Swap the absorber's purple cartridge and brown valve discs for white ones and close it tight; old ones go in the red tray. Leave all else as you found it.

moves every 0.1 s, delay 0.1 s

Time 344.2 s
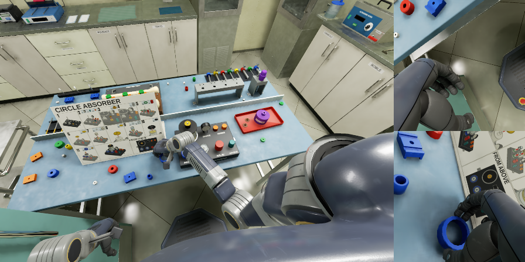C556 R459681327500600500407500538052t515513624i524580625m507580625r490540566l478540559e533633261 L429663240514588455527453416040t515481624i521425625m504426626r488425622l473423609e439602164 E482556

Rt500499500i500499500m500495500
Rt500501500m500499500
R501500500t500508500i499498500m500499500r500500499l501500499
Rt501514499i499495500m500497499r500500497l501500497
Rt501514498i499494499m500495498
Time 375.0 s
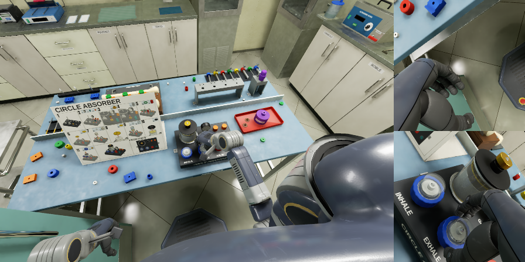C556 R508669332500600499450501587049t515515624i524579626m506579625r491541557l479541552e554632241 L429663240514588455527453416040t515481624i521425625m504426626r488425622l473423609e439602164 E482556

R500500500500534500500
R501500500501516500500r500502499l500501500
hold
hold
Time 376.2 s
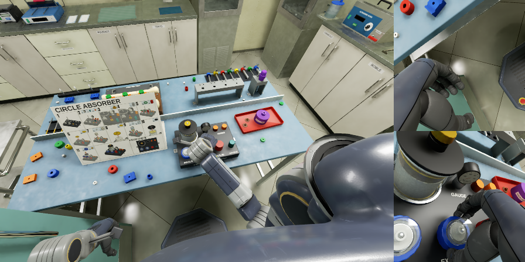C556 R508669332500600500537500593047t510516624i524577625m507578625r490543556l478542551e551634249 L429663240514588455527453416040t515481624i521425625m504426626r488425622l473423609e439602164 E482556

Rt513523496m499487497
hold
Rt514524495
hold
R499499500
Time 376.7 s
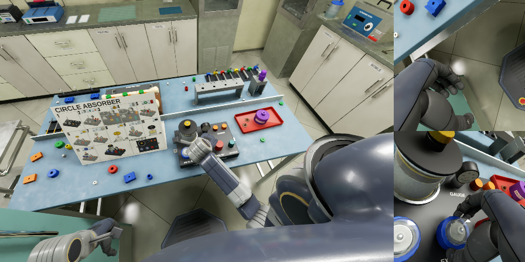C556 R508669332500600500537500593047t512515624i524578625m506577625r490543556l478542551e550634249 L429663240514588455527453416040t515481624i521425625m504426626r488425622l473423609e439602164 E482556

hold
Rt514524495i497488498m499489497
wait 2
R499499501500500500500t508512499i499494499m500495499
R499499501500498500500t499500500i501500500m501500500
R499499500500496501500t500499500i500502500m501502500
R499498500500495501500t500498500i500503500m500503500
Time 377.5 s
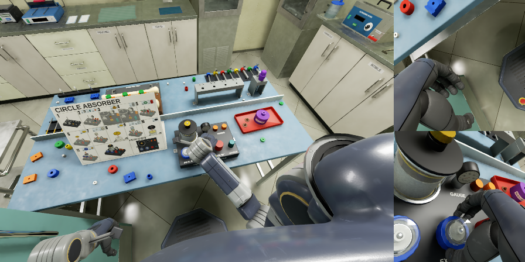C556 R508669332500600500534500594050t511514624i525578625m506578626r490543556l478542551e551634249 L429663240514588455527453416040t515481624i521425625m504426626r488425622l473423609e439602164 E482556

R499492500500496500500t501497500i500504500m500504500
R500484500t502496500i500504500m500504500r500499502l500499501
R500476499t503497500i499502500r500500504l501498505
R501470499500499500500t503499500r500499504l500499503
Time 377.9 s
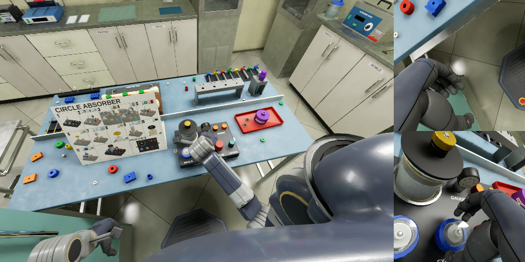C556 R508664332500600500529500596058t512510624i525583625m506583626r490542557l478541552e550634250 L429663240514588455527453416040t515481624i521425625m504426626r488425622l473423609e439602164 E482556

R500466498500493500500r500497504l501498503
R500465497500487500500t501501500r500498504l501498503
R499466496500484500500r500498504
R498466494500483500500r500500502l500500502
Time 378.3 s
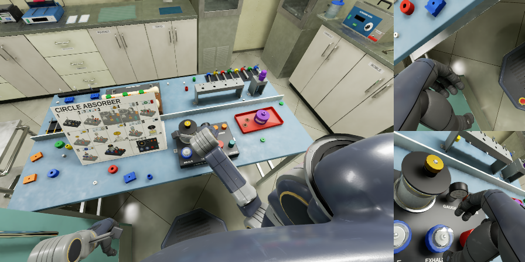C556 R508649331500600500517500599058t515510624i524583625m506583625r490540563l479539557e549634252 L429663240514588455527453416040t515481624i521425625m504426626r488425622l473423609e439602164 E482556

R498466493500482500500r500500502
R498466493500482500500l500500501
R497467492500482500500r500500502l500500501
R497470491500483500500l500500501
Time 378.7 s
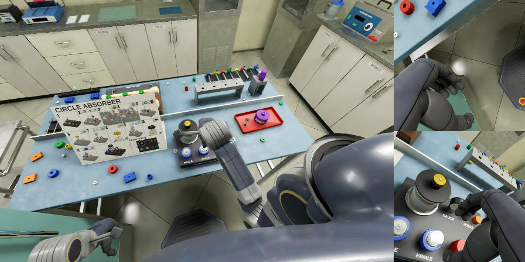C556 R507634328500600500490500599058t515510624i524583625m506583626r490540565l479539558e546634258 L429663240514588455527453416040t515481624i521425625m504426626r488425622l473423609e439602164 E482556

R498477493500485500500
R498484495499488500500
R499492497
R500497499500498500500
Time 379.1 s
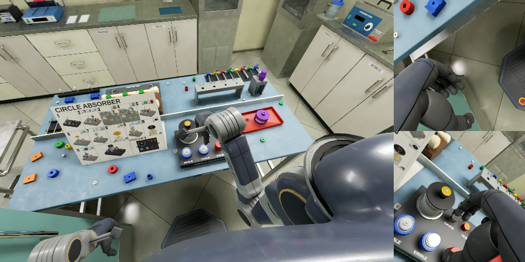C556 R505625326500600500470500595058t515510624i524583625m506583625r490540566l478539559e543634263 L429663240514588455527453416040t515481624i521425625m504426626r488425622l473423609e439602164 E482556

R501500499
hold
hold
hold
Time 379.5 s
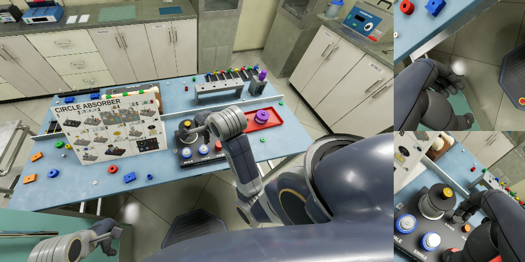C556 R505625326500600500469500595058t515510624i524583625m506583625r490540566l478539559e544634263 L429663240514588455527453416040t515481624i521425625m504426626r488425622l473423609e439602164 E482556

hold
hold
hold
hold
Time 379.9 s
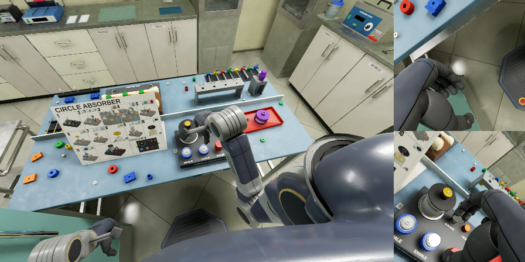C556 R505625326500600500469500595058t515510624i524583625m506583625r490540566l478539559e544634263 L429663240514588455527453416040t515481624i521425625m504426626r488425622l473423609e439602164 E482556

hold
hold
hold
hold
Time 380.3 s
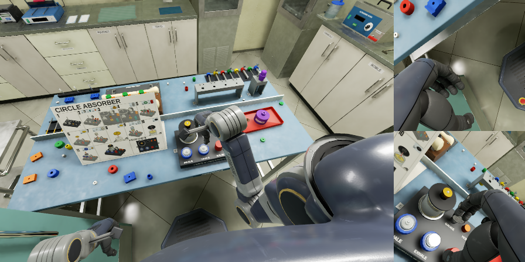C556 R505625326500600500469500595058t515510624i524583625m506583625r490540566l478539559e544634263 L429663240514588455527453416040t515481624i521425625m504426626r488425622l473423609e439602164 E482556

done
